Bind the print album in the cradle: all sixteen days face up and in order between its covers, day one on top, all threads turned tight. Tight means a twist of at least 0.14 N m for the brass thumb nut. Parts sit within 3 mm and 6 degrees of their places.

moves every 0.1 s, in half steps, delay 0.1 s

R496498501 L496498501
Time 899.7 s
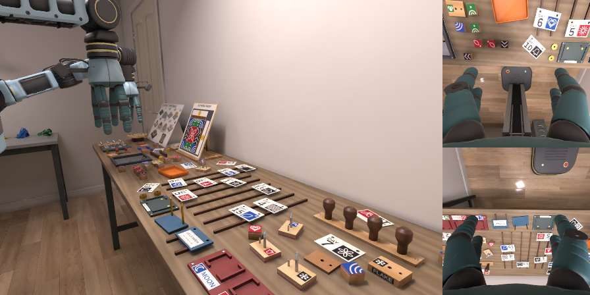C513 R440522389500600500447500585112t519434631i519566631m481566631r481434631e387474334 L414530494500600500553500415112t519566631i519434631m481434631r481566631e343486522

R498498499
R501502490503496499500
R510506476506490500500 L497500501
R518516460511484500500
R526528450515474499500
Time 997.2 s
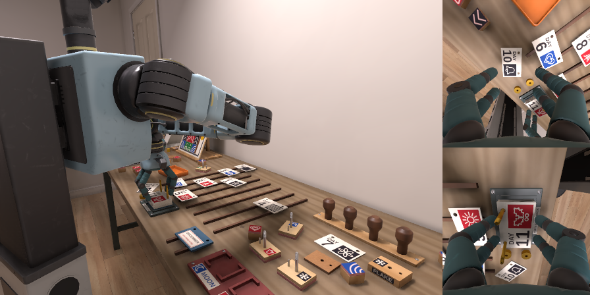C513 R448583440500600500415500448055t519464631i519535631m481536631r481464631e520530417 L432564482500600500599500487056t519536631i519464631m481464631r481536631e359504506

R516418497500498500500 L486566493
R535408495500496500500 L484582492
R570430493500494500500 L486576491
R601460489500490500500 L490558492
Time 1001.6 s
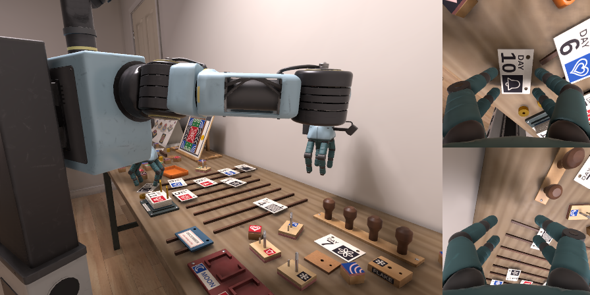C513 R570564431500600500440500420055t519464631i519536631m481536631r481464631e541510360 L428589479500600501599500487054t519535631i519465631m481465631r481535631e359515505

Lt500488500i500512500m500512500r500488500
L497502501t500488500i500512500m500512500r500488500
Lt500495500i500505500m500505500r500495500
Lt500497499i500506499m500506499r500494499
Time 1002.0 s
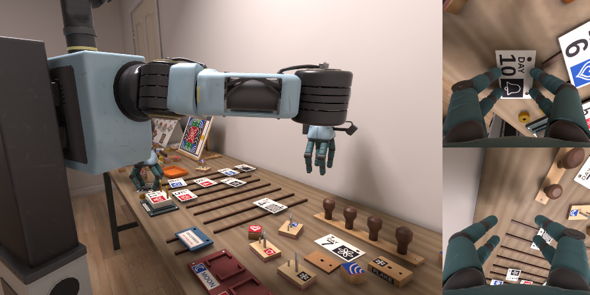C513 R570563431500600500440500420055t519464631i519536631m481536631r481464631e541510360 L428591479500600501599500487038t519526631i519472631m481472631r481528631e359516505

Lt500494498i500511497m500510497r500490497
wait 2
L498478499m500510498
L498452499r500490498e495476502
L498416499e493462502
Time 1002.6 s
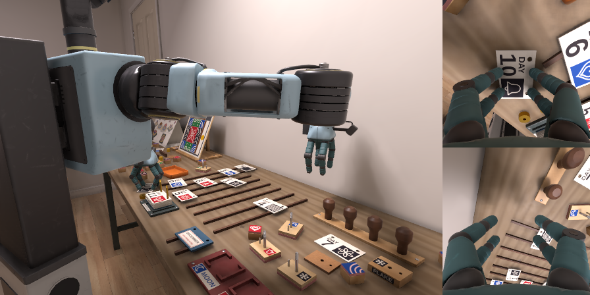C513 R570564431500600500440500420055t519464631i519536631m481536631r481464631e541510360 L428590479500600501599500487038t519527631i519473631m481473631r481527631e359516505

L502398494500496500500e494454504
L518398479500488500500
L538414463500478500500
L557444446499468502500
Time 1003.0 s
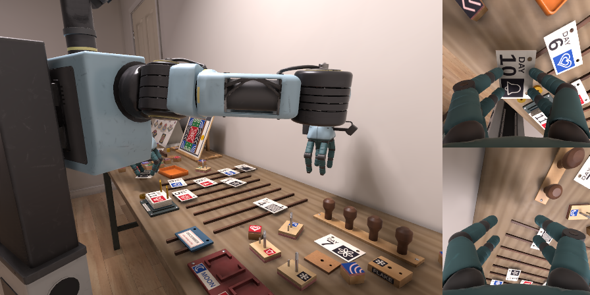C513 R570563431500600500440500420055t519464631i519536631m481536631r481464631e541511360 L429575478501600501599500489038t519527631i519473631m481473631r481527631e358509506

L569472435499462502500
L574490428498458499500
L574498426498458499500
L572500428499456497500
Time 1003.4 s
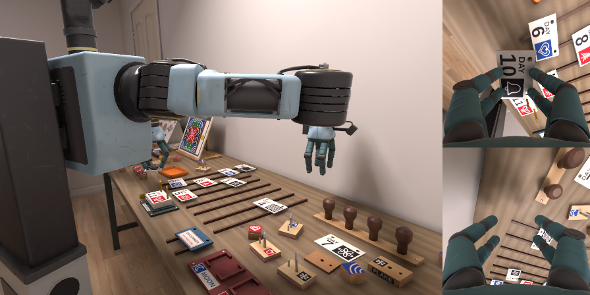C513 R571564431500600500440500420055t519464631i519536631m481536631r481464631e541511360 L440568469499600501599501510038t519527631i519473631m481473631r481527631e376507508

L572500428501458498500
L571500429501458498500e607504474
L570500433499460497500e601502465
L557502446499466497500
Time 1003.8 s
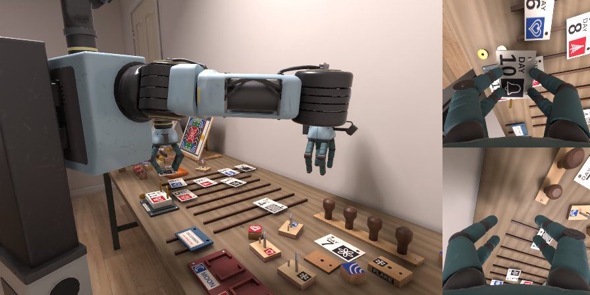C513 R570564431500600500440500420055t519464631i519536631m481536631r481464631e541511360 L454568456499600501594500535038t519527631i519473631m481473631r481527631e396509505

L540506459499476497500
L521506478499486497500
hold
hold
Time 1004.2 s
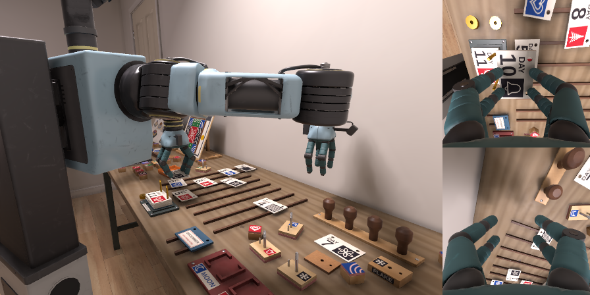C513 R571564431500600500440500420055t519464631i519536631m481536631r481464631e541510360 L462569448499600501586500550038t519527631i519473631m481473631r481527631e408509501

hold
hold
Re501512504 L479502488
L459506477
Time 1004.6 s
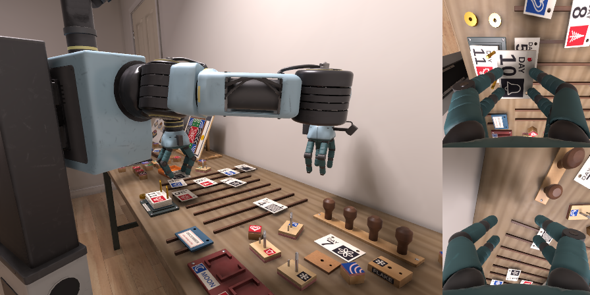C513 R570564431500600500440500420055t519464631i519536631m481536631r481464631e541510360 L463569448500600500586500551038t519527631i519473631m481473631r481527631e408509501

L440508466
L433508462
L437508463
L447508469499502502500
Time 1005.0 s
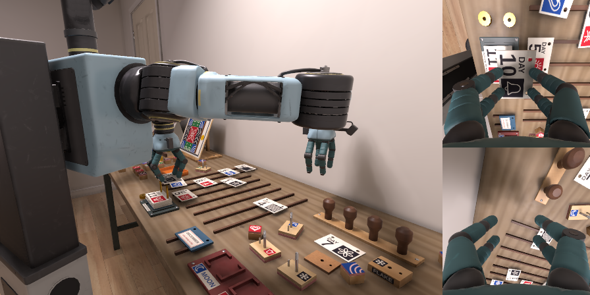C513 R570564431500600500440500420055t519464631i519536631m481536631r481464631e541512360 L455570443500600500586499551038t519527631i519473631m481473631r481527631e406511502

L467504480
hold
hold
hold
